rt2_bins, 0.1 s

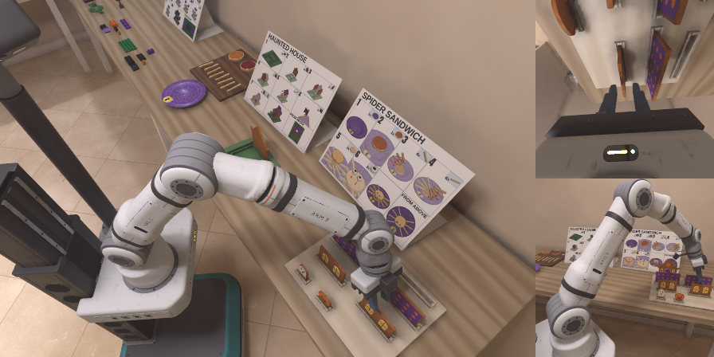R 671 -179 107, 18 -32 -93, 86 52 -1, 28. Base. Camera 433 -427 912, -1 62 -78, 100 -5 -5

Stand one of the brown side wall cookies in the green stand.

0 128 128 127 128 128 128 191 128 128 128
